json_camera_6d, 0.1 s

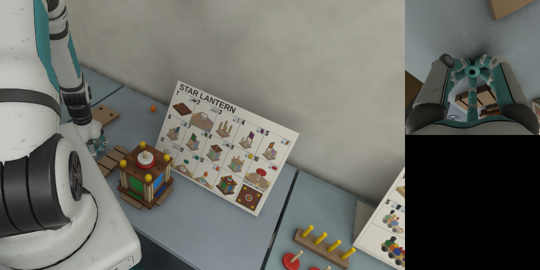R -400 55 925, -13 70 70, 92 36 -18, 28, tips 0 -22 146, 20 -7 146, 13 18 146, -13 18 146, -22 -7 146. Base. Camera 755, 13 -70 -70
{"arm": {"position": [-0.400, 0.055, 0.925], "rotation": [0.376, -0.621, 0.688, 0.917, 0.355, -0.180], "gripper": 0.028, "thumb": [0.000, -0.022, 0.146], "index": [0.020, -0.007, 0.146], "middle": [0.013, 0.018, 0.146], "ring": [-0.013, 0.018, 0.146], "little": [-0.022, -0.007, 0.146]}, "base": [0.000, 0.000, 0.000]}

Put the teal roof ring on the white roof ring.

{"arm": {"position": [-0.397, 0.048, 0.918], "rotation": [0.376, -0.621, 0.688, 0.917, 0.355, -0.180], "gripper": 0.014, "thumb": [0.000, -0.014, 0.142], "index": [0.008, -0.003, 0.140], "middle": [0.005, 0.007, 0.140], "ring": [-0.006, 0.008, 0.140], "little": [-0.010, -0.004, 0.141]}, "base": [0.000, 0.000, 0.000]}
